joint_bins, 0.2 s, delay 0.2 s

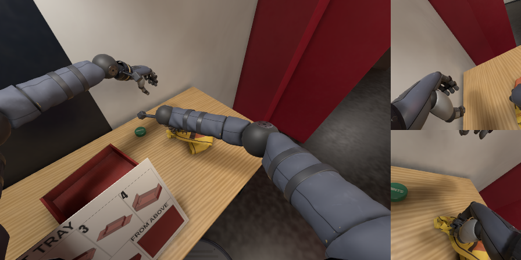R joints 70 -6 -89 59 35 -73 81, 624 103 875, 0 0 -100, 99 -11 0, 0, tips 15 38 125, 21 51 126, 6 51 125, -12 47 122, -27 49 109. L joints 86 42 -89 74 82 -36 7, 728 199 1043, 23 -12 -97, -85 46 -26, 40, tips 15 -19 124, 21 -74 125, 4 -75 125, -12 -75 121, -27 -77 109. Torso joints 732. Base. Head 0 49. Camera 128 -1 1440, 66 0 -75, 0 -100 0

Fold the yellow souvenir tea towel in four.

122 124 126 119 124 134 129 0 128 128 128 128 128 128 128 128 128 128 128 128 128 128 128 128 128 128 128 128 128 128 108 128 128 128 128 128 128 128 128 128 128 128 128 128 128 128 128 128 128 128 128 128
